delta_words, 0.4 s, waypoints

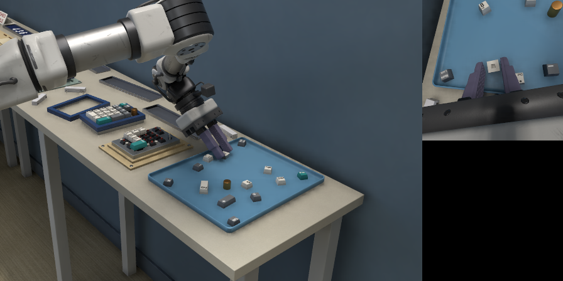R 47 572 1084, 59 71 -38, -53 -1 -85, 26. Base. Camera 593, 1 45 89, 100 -3 0

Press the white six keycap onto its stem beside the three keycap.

R down 1 close 13 B500500500
